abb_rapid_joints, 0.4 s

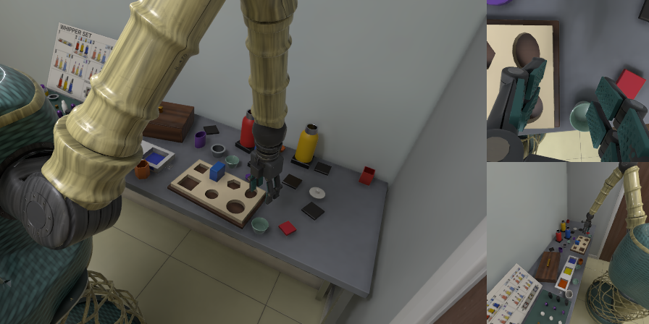R joints 156 17 -17 133 -32 -14 26, 525 -413 102, 11 -4 -99, -31 -95 0, 56. Torso joints 635. Base. Camera -137 -627 765, 71 32 -63, 48 -87 10
MoveAbsJ [156.1,16.9,-17.3,133.2,-32.4,-13.8,25.7], vmax, fine, tool0;
g_MoveTo 56.2;
Set_torso [635.0];
Set_base [0.0,0.0,0.0];

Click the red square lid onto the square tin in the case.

MoveAbsJ [156.2,20.8,-26.8,131.8,-32.9,-8.5,24.2], vmax, fine, tool0;
Set_base [0.2,0.0,0.0];
